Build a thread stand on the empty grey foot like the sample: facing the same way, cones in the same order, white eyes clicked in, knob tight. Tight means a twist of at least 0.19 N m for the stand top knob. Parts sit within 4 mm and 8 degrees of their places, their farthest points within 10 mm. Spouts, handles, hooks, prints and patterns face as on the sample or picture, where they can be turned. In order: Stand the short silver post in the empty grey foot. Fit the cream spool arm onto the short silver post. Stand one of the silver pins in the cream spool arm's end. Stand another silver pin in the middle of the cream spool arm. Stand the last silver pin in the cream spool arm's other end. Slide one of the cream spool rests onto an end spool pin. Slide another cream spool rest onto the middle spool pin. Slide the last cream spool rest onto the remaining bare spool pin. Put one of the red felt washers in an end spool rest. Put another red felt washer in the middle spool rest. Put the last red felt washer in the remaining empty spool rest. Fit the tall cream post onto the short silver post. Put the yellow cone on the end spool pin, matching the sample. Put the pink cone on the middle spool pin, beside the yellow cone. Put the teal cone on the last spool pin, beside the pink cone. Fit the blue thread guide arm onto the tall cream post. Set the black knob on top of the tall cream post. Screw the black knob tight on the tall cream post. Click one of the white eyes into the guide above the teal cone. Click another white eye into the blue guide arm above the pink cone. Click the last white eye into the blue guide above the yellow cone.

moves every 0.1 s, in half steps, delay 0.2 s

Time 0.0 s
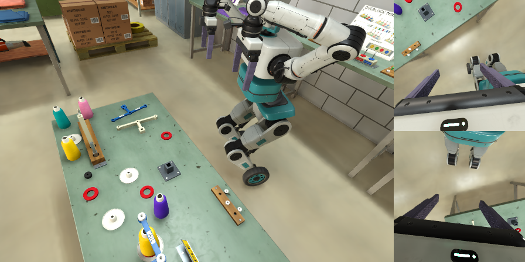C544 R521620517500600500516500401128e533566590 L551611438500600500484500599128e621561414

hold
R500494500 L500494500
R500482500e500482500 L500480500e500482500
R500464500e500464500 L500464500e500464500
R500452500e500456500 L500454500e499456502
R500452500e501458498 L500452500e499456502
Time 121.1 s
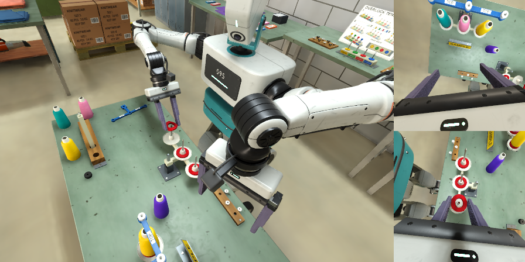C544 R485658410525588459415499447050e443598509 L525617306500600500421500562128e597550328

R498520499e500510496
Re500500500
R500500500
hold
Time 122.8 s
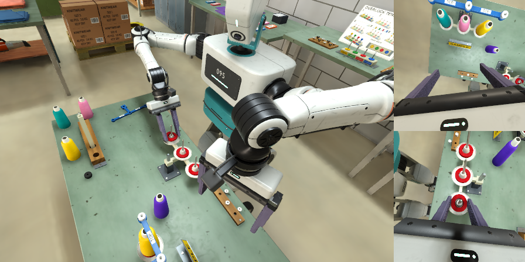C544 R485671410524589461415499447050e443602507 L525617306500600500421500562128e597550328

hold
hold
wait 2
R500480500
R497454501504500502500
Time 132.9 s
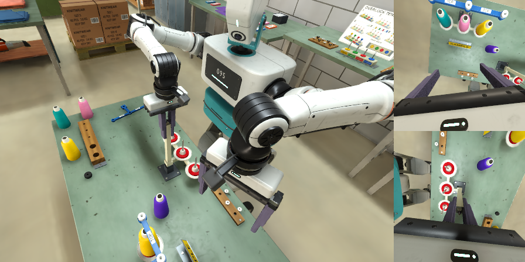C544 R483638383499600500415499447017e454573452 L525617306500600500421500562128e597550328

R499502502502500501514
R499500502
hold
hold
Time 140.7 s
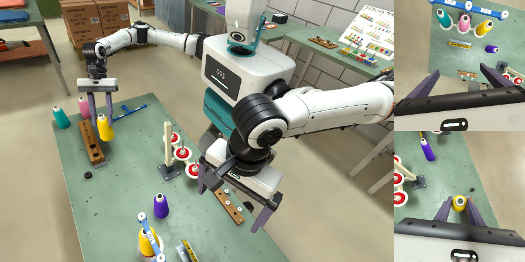C544 R424644402507587451401499485045e443594507 L525617306500600500421500562128e597550328

R599464511501480498500
R598466510501482498500
R600466509501482498500
R601468512500480500500
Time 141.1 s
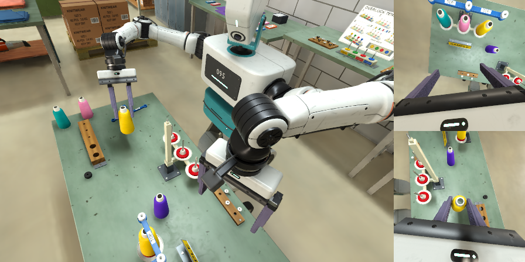C544 R446636404514587452404499471045e444591510 L525617306500600500421500562128e597550328

R601470512500480500500e503480499
R601474512501480498500e501478492
R599482511501482498500e500480489
R591494510501482498500
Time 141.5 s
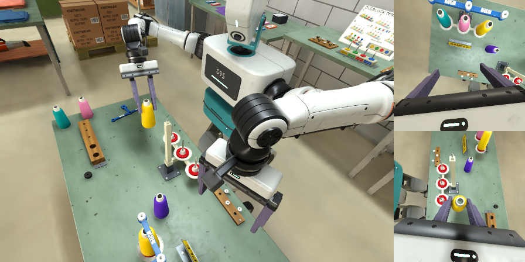C544 R468630407520587455409499458045e445587510 L525617306500600500421500562128e597550328

R562508508500486500500
R531518504
R511514500499498497500
hold
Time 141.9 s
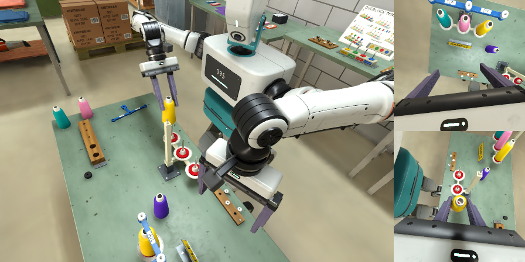C544 R485629410524587458415498448045e445586508 L525617306500600500421500562128e597550328

hold
hold
hold
R499508502
R500514504499500502500
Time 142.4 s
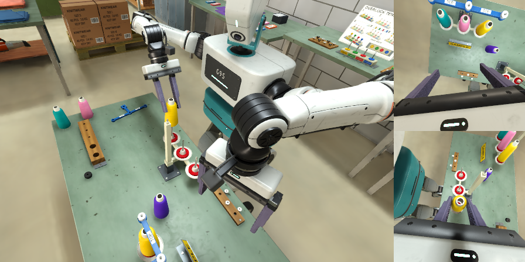C544 R486631409526587458415499447045e444586508 L525617306500600500421500562128e597550328

R500516504
R499516502
R500526500
R498538499
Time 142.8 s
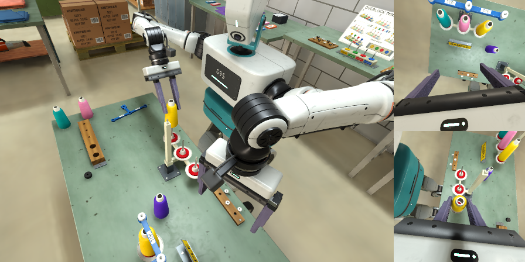C544 R486633410525587457415498447045e444588509 L525617306500600500421500562128e597550328

R498552499
R500562500
R500556500
R499544502
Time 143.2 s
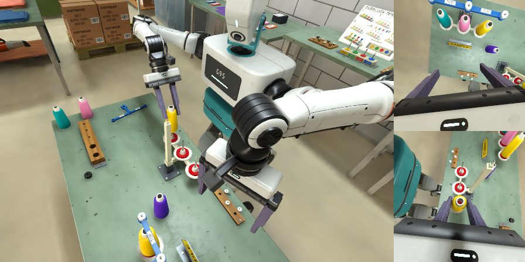C544 R485643410525587457415499447045e444593509 L525617306500600500421500562128e597550328

R499532502e501508498
R500522500500500500512e501500498
R500510500e501498498
Re501500498
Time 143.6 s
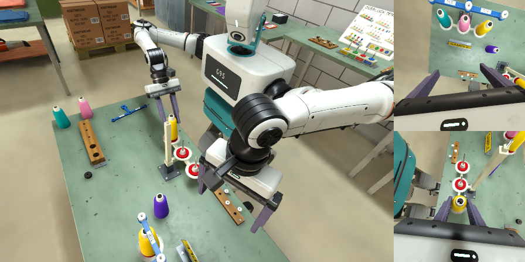C544 R485652410525587457415499447045e444596510 L525616306500600500421500562128e597550328

hold
hold
hold
R500482500
R500462500
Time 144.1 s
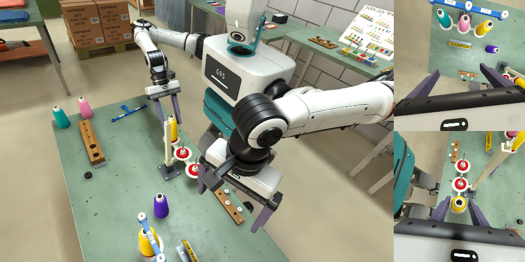C544 R485653410525587457415499447057e444596510 L525617306500600500421500562128e597550328

R496446500502502501500
R487438505502504501500
R457446521504508502500
R424464536506514502500
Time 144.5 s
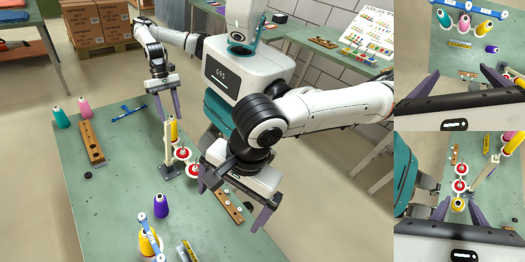C544 R484642410524587458414499449057e444591510 L525617306500600500421500562128e597550328

R408482544507516503500
R403494544507516503500
R403502544507518503500
R403508546509518504500e517500533
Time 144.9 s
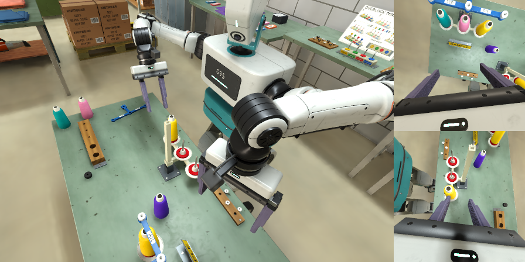C544 R465637419518590459409499458057e448592520 L525617306500600500421500562128e597550328

R403510546509518504500
R403510544507518503510
R403514546507518503500
R403516546509516504500
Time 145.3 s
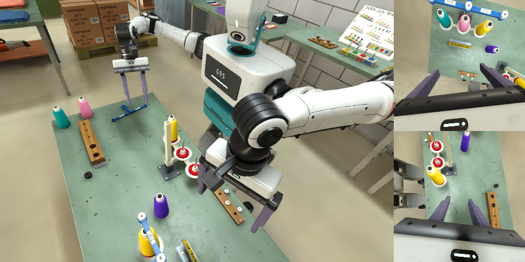C544 R444639429511592462404500471057e451593526 L525617306500600500421500562128e597550328

R405514547510516502500
R405516545508518501500
R405518545508518501500
R405518547509518504500
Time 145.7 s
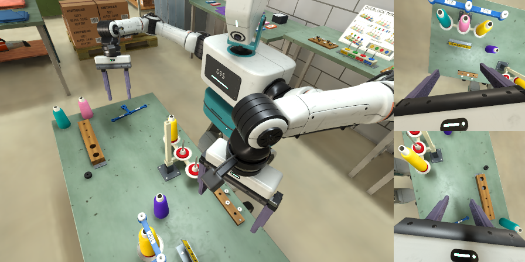C544 R423642439506594467401500483067e452594527 L525617306500600500421500562128e597550328

R405518545509518504500e493494486
R405518545508518501500
R405518545508518501500
R405522545508518501500
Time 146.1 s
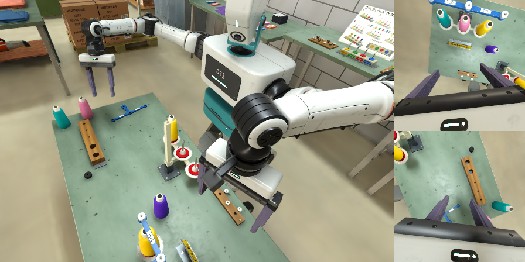C544 R402646449501596473400500497067e449594523 L525617306500600500421500562128e597550328

R408526544508516501500
R408530544508516501500
R411534541508518501500
R422538537508516501500
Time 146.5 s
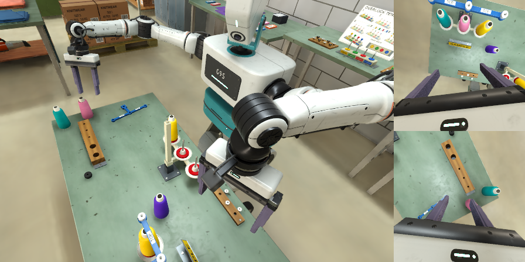C544 R381652459499598478400501509067e445595513 L525617306500600500421500562128e597550328

R447536523506510502500
R472530510504506502500
R490518504503504503500
R498506499501502503500
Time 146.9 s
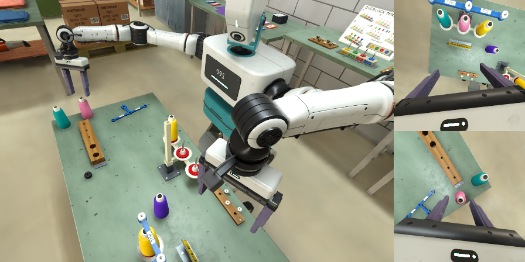C544 R369659465498598482402501518067e442597502 L525617306500600500421500562128e597550328

hold
R499500497
hold
hold
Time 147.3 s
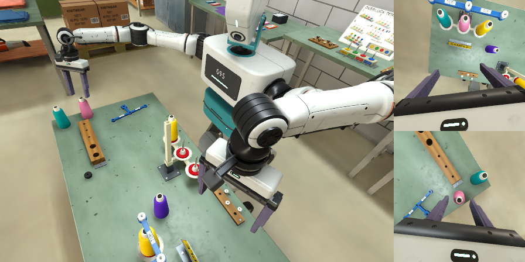C544 R369660465497598483402500519067e442597502 L525617306500600500421500562128e597550328

hold
R500518500
R500540500
R500554500
R498556499
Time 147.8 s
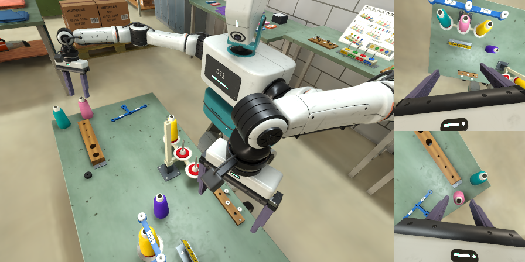C544 R369663465497598483402500519067e442599503 L525617306500600500421500562128e597550328

R498546499
R500532500
R500516500
hold
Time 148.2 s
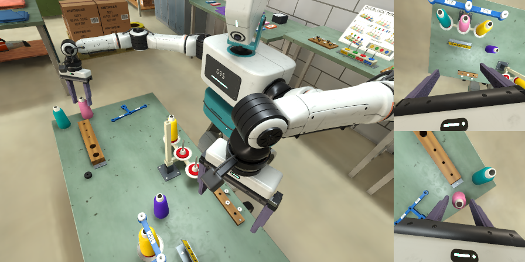C544 R369673464497598483402500519067e442603502 L525617306500600500421500562128e597550328

hold
R500498500500500500460
R500500500500500500460
R500500500500500500460
R500500500500500500460
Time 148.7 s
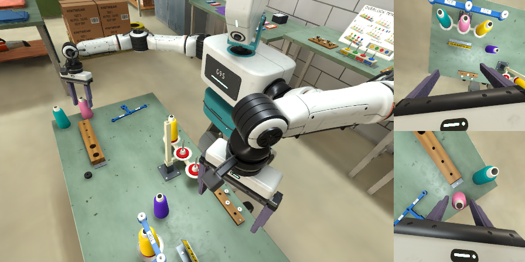C544 R369675464497598483402500519061e442604502 L525617306500600500421500562128e597550328

R500500500500500500460
R500500500500500500490
R500500500500500500490
R500500500500500500490
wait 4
R501478498
R506454496
R522430488
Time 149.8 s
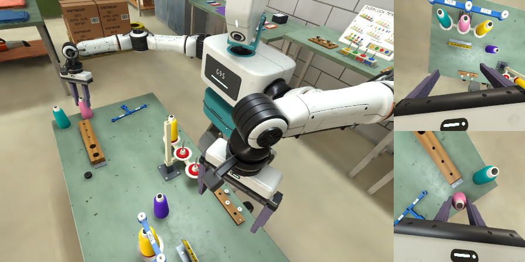C544 R369674464497598483402500519043e442603502 L525617306500600500421500562128e597550328

R540418478
R555418467e513460540
R568426461498498499500
R576438458
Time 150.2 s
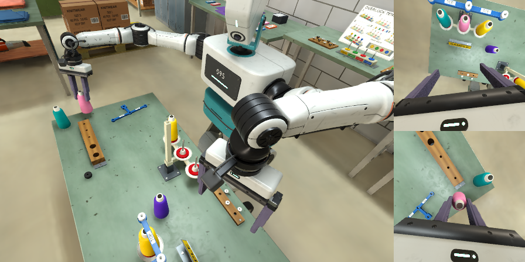C544 R375659461496598483402499519043e444596510 L525617306500600500421500562128e597550328

R579446455
R584450450
R586454449498498499500
R586458449
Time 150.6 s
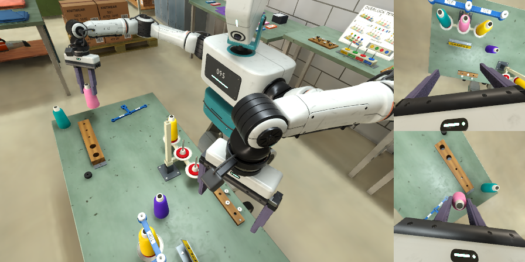C544 R392645452495598482402499518043e447591517 L525617306500600500421500562128e597550328

R586462449
R589464448
R590466446e499476487
R589468448500498500500
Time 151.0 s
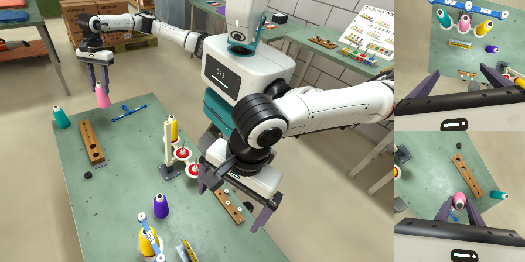C544 R411636441495598482402498518043e448588518 L525617306500600500421500562128e597550328

R589470448
R589470448498498499500
R590472446
R591474447
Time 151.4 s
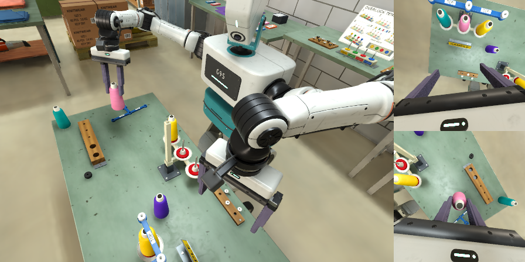C544 R431629430494598482401498517043e447583512 L525617306500600500421500562128e597550328

R591474447498498499500e496466453
R589476448e499462450
R591478449
R591482447
